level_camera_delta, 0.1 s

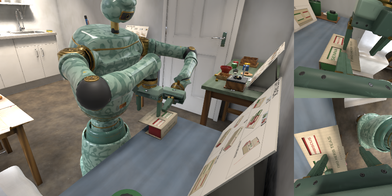R 14 393 678, 0 100 -1, -85 0 53, 90. L 87 392 694, -49 36 -79, -85 0 53, 0. Base. Camera 456, 1 44 90, 100 -2 0

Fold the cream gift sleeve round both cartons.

R506493496501502500500 L500505500502500499500 B500500500
